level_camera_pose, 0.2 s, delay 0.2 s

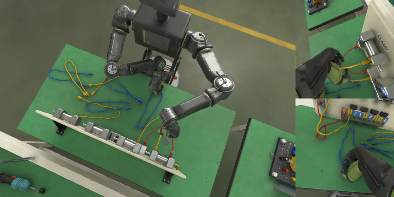R 87 1255 352, 34 91 -25, -60 0 -80, 0, tips 18 38 106, 20 54 108, 6 44 65, -10 43 58, -22 41 53. L 86 1025 51, -47 87 -14, -87 -43 25, 15, tips 17 -26 107, 17 -68 108, 7 -44 74, -10 -40 66, -21 -39 59. Base. Camera 2110, 0 97 24, 100 0 0
R522814338534591475440500420000t500500500i500500500m500500500r500500500l500500500 L522756263453587486413457525015t500500500i500500500m500500500r500500500l500500500 B500500500

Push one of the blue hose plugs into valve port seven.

R522814338534591475440500420016t499488502i497515500m500499508r500497507l501499506 Lm500500499
